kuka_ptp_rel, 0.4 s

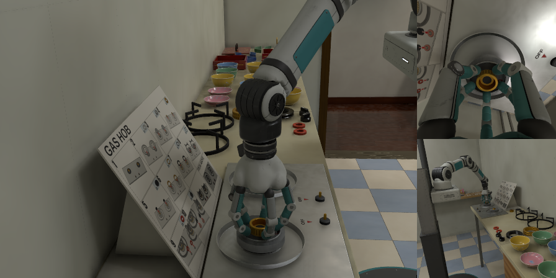R joints -48 70 59 -1 51 -99, 519 514 56, 1 -1 -100, -84 53 -1, 47, tips 0 -31 147, 30 -10 147, 18 26 147, -18 26 147, -30 -10 146. Torso joints 840. Base. Camera 505 1265 521, 13 -93 -35, -99 -13 -4

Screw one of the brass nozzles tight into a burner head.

PTP_REL {A1 0.09, A2 -0.22, A3 0.43, A4 0.29, A5 -0.42, A6 -44.91}
GRIP(36.0)
SET_thumb({thumb_x 0.0, thumb_y 6.1, thumb_z 0.0})
SET_index({index_x -6.5, index_y 2.2, index_z 0.0})
SET_middle({middle_x -4.2, middle_y -6.0, middle_z 0.0})
SET_ring({ring_x 4.7, ring_y -6.2, ring_z 0.0})
SET_little({little_x 6.1, little_y 2.4, little_z 0.2})
